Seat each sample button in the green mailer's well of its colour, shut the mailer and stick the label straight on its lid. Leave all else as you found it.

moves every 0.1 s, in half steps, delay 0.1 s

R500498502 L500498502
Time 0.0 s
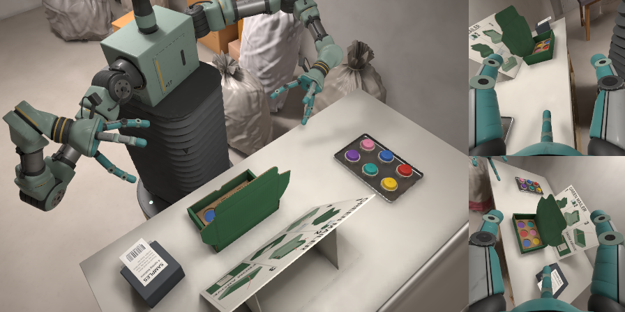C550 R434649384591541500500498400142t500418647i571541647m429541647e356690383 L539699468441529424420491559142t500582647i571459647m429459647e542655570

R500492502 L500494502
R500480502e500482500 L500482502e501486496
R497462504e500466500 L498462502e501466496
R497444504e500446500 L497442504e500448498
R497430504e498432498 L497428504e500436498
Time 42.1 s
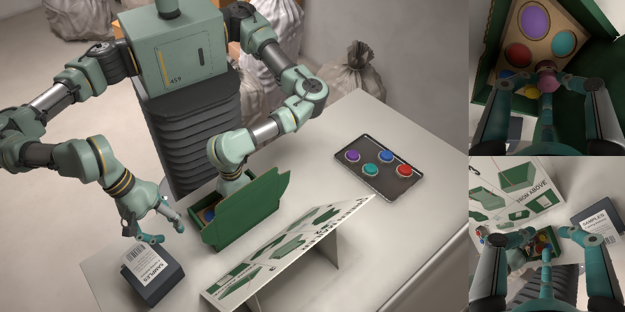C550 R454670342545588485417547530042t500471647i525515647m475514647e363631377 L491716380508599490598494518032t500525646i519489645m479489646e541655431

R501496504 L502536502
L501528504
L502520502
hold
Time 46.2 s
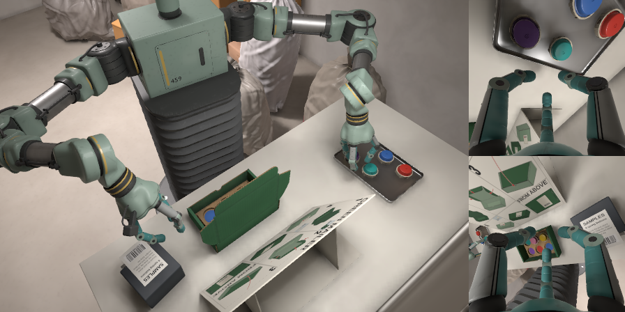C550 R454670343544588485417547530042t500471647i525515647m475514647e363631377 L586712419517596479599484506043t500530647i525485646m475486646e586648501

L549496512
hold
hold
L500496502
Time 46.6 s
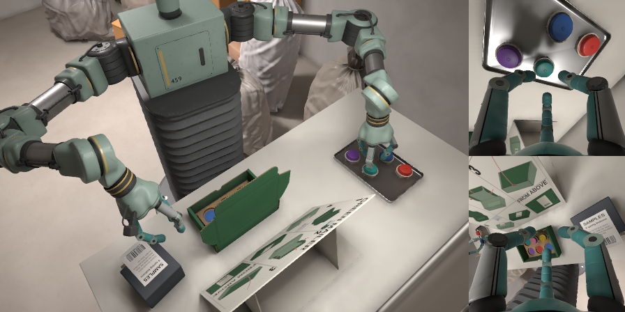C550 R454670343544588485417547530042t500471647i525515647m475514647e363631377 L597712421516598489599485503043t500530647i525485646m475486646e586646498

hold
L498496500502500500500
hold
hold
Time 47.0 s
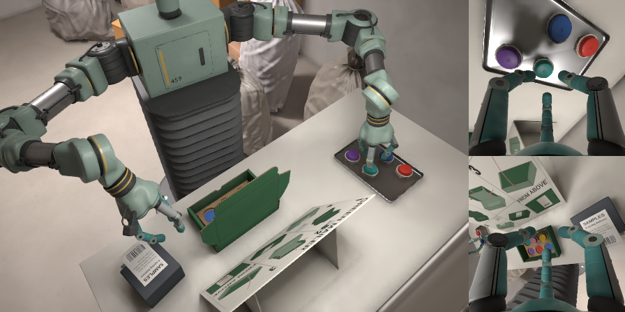C550 R454670343544588485417547530042t500471647i525515647m475514647e363631377 L597712421516598489599484503043t500530647i525485646m475486646e586646498

hold
L500514502504500503500
L500532500507500508500
L500550498510500510500
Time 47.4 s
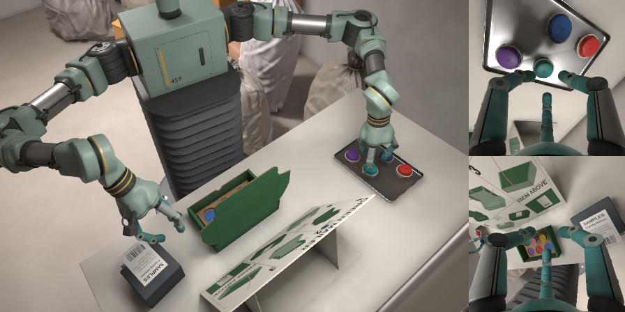C550 R454670343544588485417547530042t500471647i525515647m475514647e363631377 L597713421515598490599485503043t500530647i525485646m475486646e586646497

L501554496510500512500
L501550496509500508500
L500540500
L498526502
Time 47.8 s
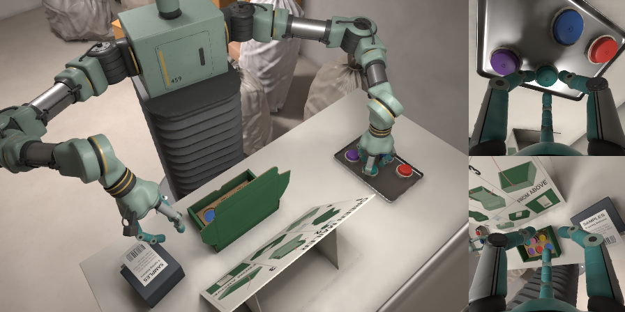C550 R454670343544588485417547530042t500471647i525515647m475514647e363631377 L597721420509599496600491502043t500530647i525485646m475486646e585649493

hold
hold
hold
hold
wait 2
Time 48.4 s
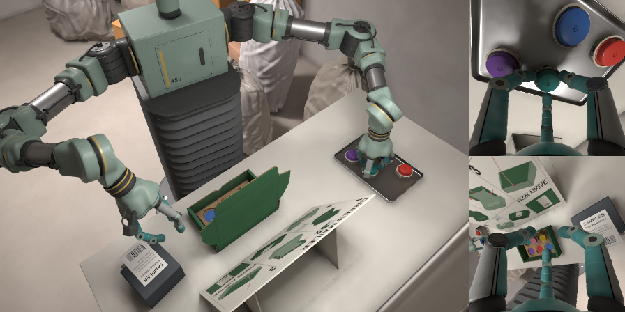C550 R454670343544588485417547530042t500471647i525515647m475514647e363631377 L597724420509600496600491502043t500530647i525485646m475486646e585651492

L496496499
hold
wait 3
Lt500495500i497502500m504502500
hold
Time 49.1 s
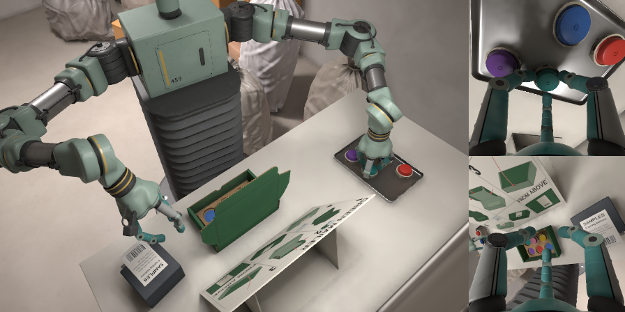C550 R454670343544588485417547530042t500471647i525515647m475514647e363631377 L597724420509600496600491502043t500530647i525485646m475486646e585651492

Lt500495500i497502500m504502500
Lt500501500i496502500m504502500
Lt500498499i498501499m503501499
Lt500492497i492505497m509505496
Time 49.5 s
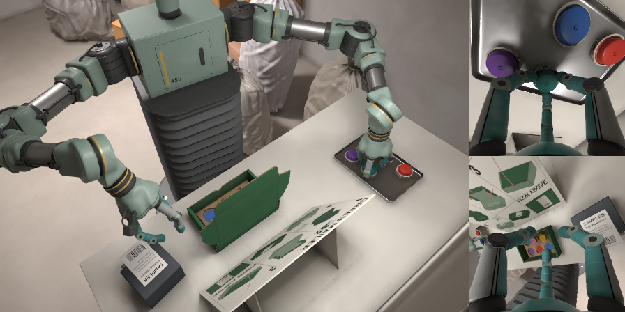C550 R454670343544588485417547530042t500471647i525515647m475514647e363631377 L597724420509599496600491502037t500526647i523486647m478487647e585651492

Lt500487495i486508494m515508493
Lt500486495i484509493m516509492
Li483510492
hold
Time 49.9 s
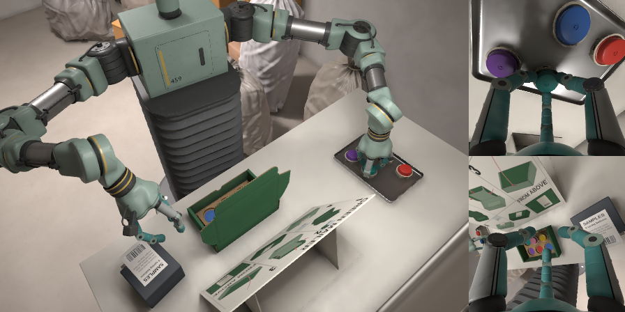C550 R454670343544588485417547530042t500471647i525515647m475514647e363631377 L597724420509600496600491502034t500524646i523487646m480488646e585651492

L500486502
L500462502
L490434500496500499500
L473408494492500498500e504456509
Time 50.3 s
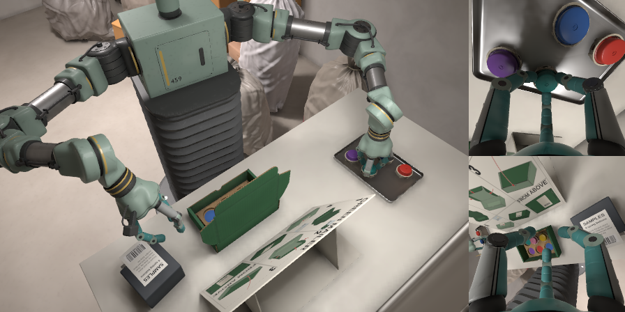C550 R454670343544588485417547530042t500471647i525515647m475514647e363631377 L597722420509600496600491502033t500524646i523487646m480488646e585650492

L441412490482500496500
L406436482473500492500
L378464479466502489500
L362482477464502488500
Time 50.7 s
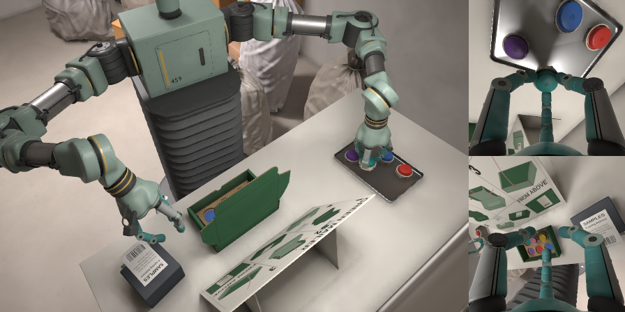C550 R454670343544588485417547530042t500471647i525515647m475514647e363631377 L590710418511599489599489503033t500524646i523487646m480488646e586645495

L353488478465502491500
L351490479471502492500
L349490481475500495500
L349490481480500496500e483510423
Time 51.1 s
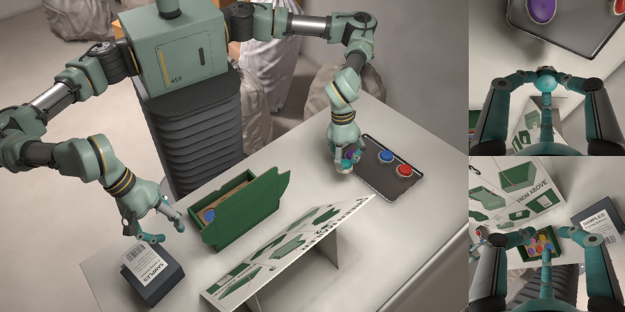C550 R454670343544588485417547530042t500471647i525515647m475514647e363631377 L569708414517594471598483504033t500524646i523486646m480488646e586647496

L351490481488500498500e477502403
L352490477
L355490472502500500500
L356492466510500502500
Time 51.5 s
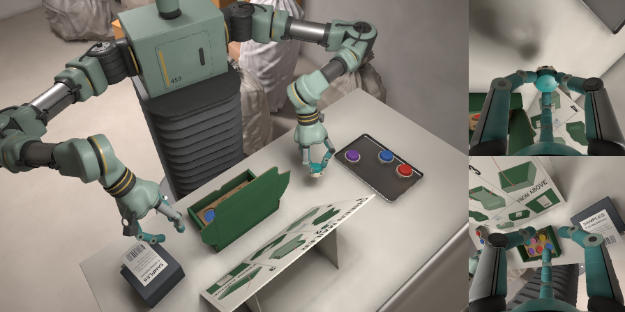C550 R454670343544588485417547530042t500471647i525515647m475514647e363631377 L546706410519591464598482506033t500524646i523486646m480488646e583648483

L358492456518500504500
L362494447525500505500
L368496436531498508500
L374500427535498509500
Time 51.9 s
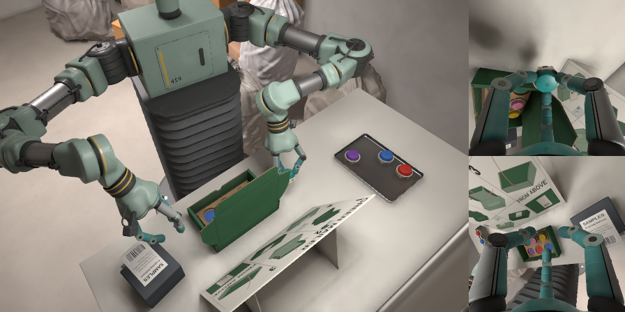C550 R454670343544588485417547530042t500471647i525515647m475514647e363631377 L524706404518594470598483505033t500524646i523486646m480488646e572647460

L390500428535498509500
L409500436531498508500
L436500454523500507500
L463500472513500505500
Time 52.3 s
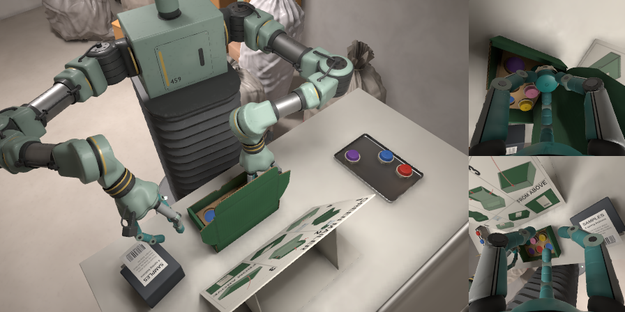C550 R454670342545588485417547530042t500471647i525515647m475514647e363631377 L506706393514598489599486503033t500524646i523486646m480488646e556647441

L482498486
hold
hold
L500498502i482510491m514509494
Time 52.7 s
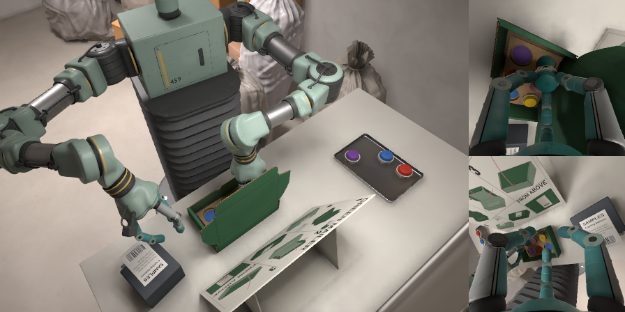C550 R454670343545588485417547530042t500471647i525515647m475514647e363631377 L502707390512599495599488502033t500524646i523486646m480488646e550647436

hold
hold
hold
hold
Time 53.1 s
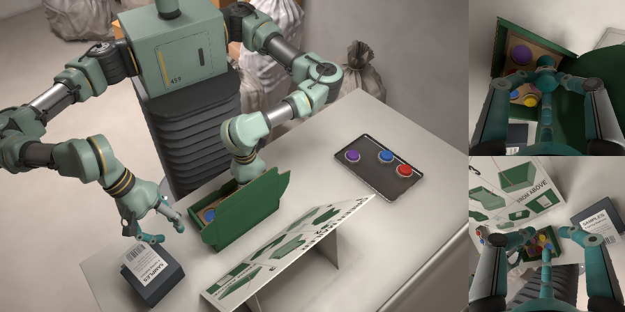C550 R454670343545588485417547530042t500471647i525515647m475514647e363631377 L501707389512599495599488502033t500524646i523486646m480488646e550647436

hold
hold
L503498505
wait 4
L505520503
L510544502
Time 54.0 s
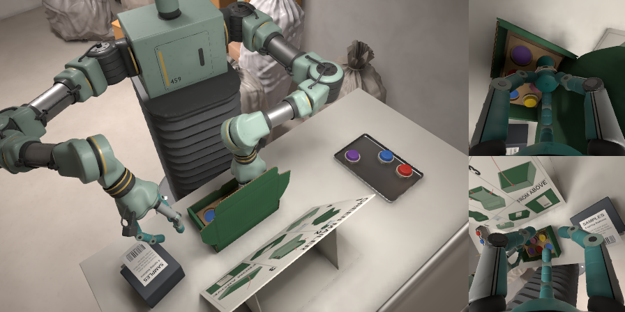C550 R454670343545588485417547530042t500471647i525515647m475514647e363631377 L502707390512599494599488502033t500524646i523486646m480488646e550647436

L514564501502500500500
L515570499
L510558500
L506548501
